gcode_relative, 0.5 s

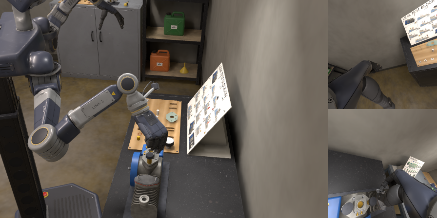R 408 -552 219, 0 0 -100, 51 -86 0, 1, tips 15 36 124, 16 58 126, 7 45 62, -10 42 56, -22 41 51. L 422 298 359, 0 0 -100, -100 0 0, 96, tips 15 12 123, 21 -106 124, 4 -106 125, -13 -107 122, -28 -104 102. Base. Camera 155 -1294 887, 29 79 -55, 95 -32 4

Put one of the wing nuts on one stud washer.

T1 G91 G1 X-13.4 Y-51.8 Z-47.9 A0.1 B0.2 C-9.4 S0.0
T2 G91 G1 X0.4 Y-0.6 Z0.0
